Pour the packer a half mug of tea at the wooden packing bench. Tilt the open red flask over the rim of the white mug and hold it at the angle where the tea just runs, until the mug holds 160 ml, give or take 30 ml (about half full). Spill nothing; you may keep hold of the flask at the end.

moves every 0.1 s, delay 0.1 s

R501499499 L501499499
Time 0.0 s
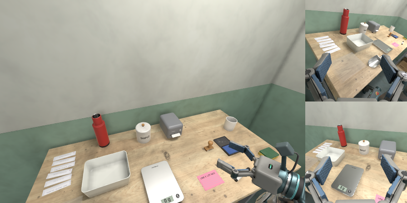C531 R559588313432513572573505568096e619653296 L367606244543517589589478461096e377663167

L502498506
L505498516
L508498528
L510499538
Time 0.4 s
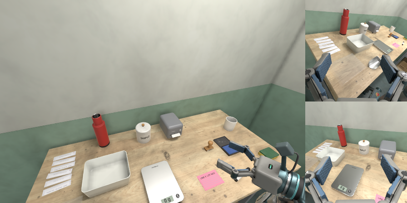C531 R559588313432513572573505568096e619653296 L368606249543517589589478461096e377662167

L512500545
L514501549501500500500
L515501550
L516502551501500500500
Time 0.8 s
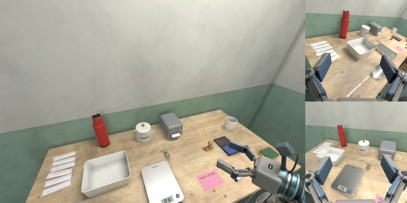C531 R559588313432514572573505568096e619653296 L373607270543518588589478461096e373655169

L516503547
L515504540501500500500
L513504536e490481518
L513505540501498501500e490501533
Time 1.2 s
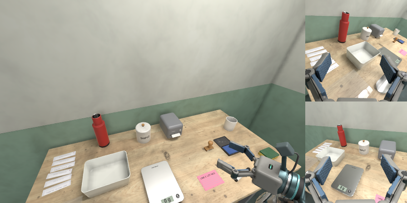C531 R559588313432513572574505568096e619653296 L379609289543518588589478461096e367641172

L515507546501495502500e492512544
L518508549501494503500
L519508549500494504500
L519509548500494504500
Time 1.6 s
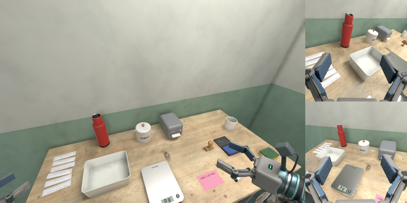C531 R559588313432514572574505568096e619653296 L386614309537519591592481466096e364644189

L519510548501494504500
L518511548501494503500
L518512548501494503500
L518513547501494504500
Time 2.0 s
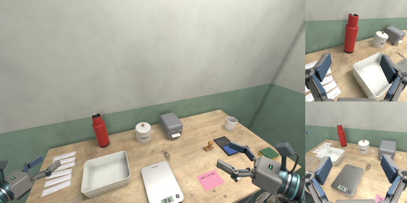C531 R559588313432514572574505568096e619653296 L393619330529520594595486474096e365648209

L518515547500494504500
L517516547500494503500
L517517546500494503500
L516518546501494503500
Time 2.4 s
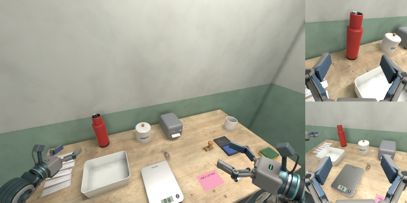C531 R559588313432514572574505568096e619653295 L401627351520522595598492481096e371652229

L515519545501494503500
L513520543500494503500
L511521541500494503500
L508519534501495503500
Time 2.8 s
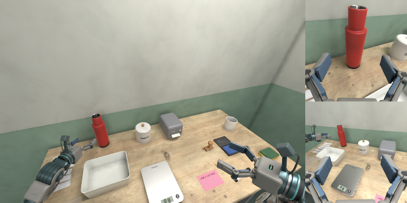C531 R559588313432514572574505568096e619653295 L407636371512523597599497489096e382656246

L505516525500496502500
L502509514500497501500
hold
hold
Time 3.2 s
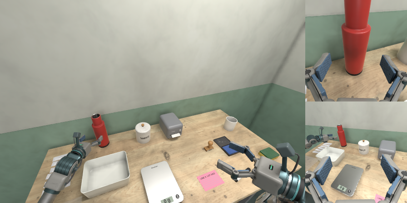C531 R558588312432513572573505568096e619653295 L410643381507523597600500493096e390658254

L499499498
hold
L500501506
L501504516
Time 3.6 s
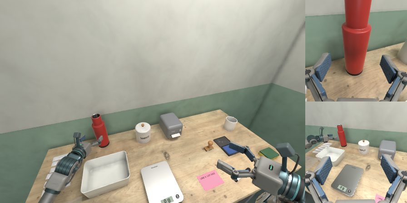C531 R558588312432513572573505568096e619653295 L409643381506523597600500494096e391658255

L502507526
L502509532
L503509533
L503507531
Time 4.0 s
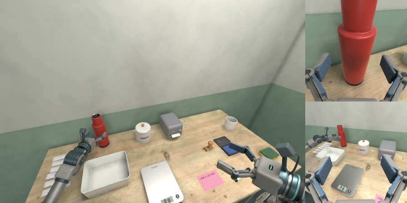C531 R558588312432513572573505568096e619653295 L410647395506523597600500493096e400653265

L502505525500500500500
L502503518
L501501509
hold
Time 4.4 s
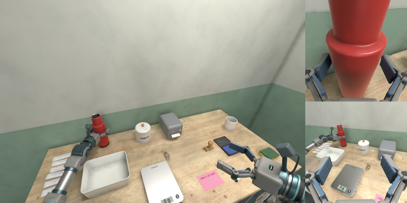C531 R558588312432513572573505568096e619653295 L411650404507523597600500493096e406647271

hold
L499498498500500500460
L500498498500500500460
L501498498500500500460
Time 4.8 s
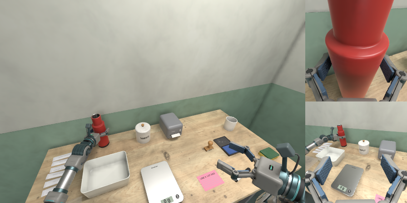C531 R558588312432513572573505568096e619652295 L410650404506523597600500494086e408646272

L500498498500500500460
L501499498500500500490
L501499498500500500490
L501499498500500500490
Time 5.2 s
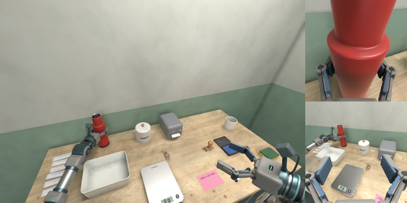C531 R558588312432513572573505568096e619652295 L410649405506523597600500494071e408646272

hold
hold
hold
hold
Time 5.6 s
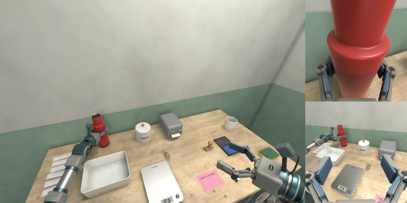C531 R558588312432513572573505568096e619653295 L410649405506523597600500494071e408646272

L501488498
L501477497
L500459496
L498449493501500501500
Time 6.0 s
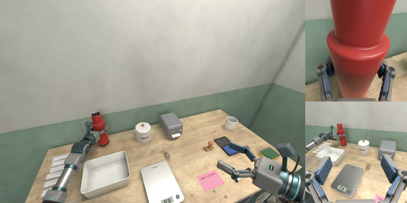C531 R558588312432514572573505568096e619652294 L411645404506524597600500494071e408644271

L497442490
L494443488
L489446483
L485450477
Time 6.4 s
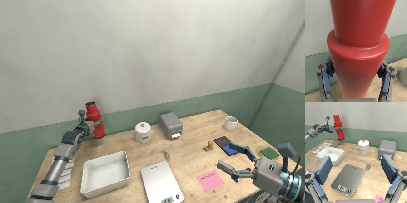C531 R558588312432513572573505568096e619652294 L408622401506523597600500494071e404634272

L478457470501499500500
L473466464
L471477462
L473486465501500500500
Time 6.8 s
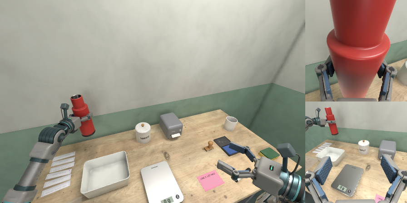C531 R558588312432513572573505568096e619652294 L399606388505523597600500495071e394629265

L479492472
L486496480
L493497489
hold
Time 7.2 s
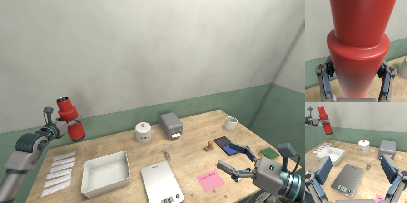C531 R559588312432514572573505568096e619652295 L391604379505523597600500495071e385631257

L500497498
hold
hold
hold
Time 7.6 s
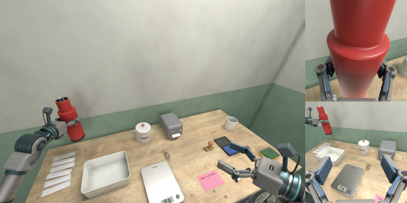C531 R559588312432514572573505568096e619653295 L391604379505523597600500495071e384632256

L499496496
L499495495
L500494495
L500495496
